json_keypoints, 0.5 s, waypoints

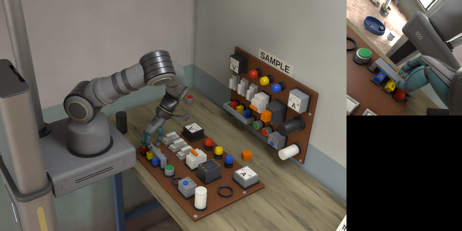R 294 -3 72, 1 0 -100, -100 2 -1, 18, tips 13 23 104, 20 53 106, 4 53 105. Base. Camera -361 -1138 1081, 45 70 -56, 84 -54 0
{"arm": {"points": [293.5, -2.4, 191.8, 313.3, -2.9, 71.9, 275.5, -2.1, 71.6], "thumb": [12.8, 22.6, 104.3], "index": [20.3, 52.7, 105.5], "middle": [4.0, 53.3, 105.3]}, "base": [0.0, 0.0, 0.000]}

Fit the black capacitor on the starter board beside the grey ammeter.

{"arm": {"points": [290.8, 60.1, 221.9, 328.3, 46.6, 102.1, 254.1, 73.5, 101.8], "thumb": [12.7, 2.0, 104.4], "index": [17.9, 76.2, 105.7], "middle": [4.0, 75.6, 105.4]}, "base": [-0.2, 0.1, 0.000]}
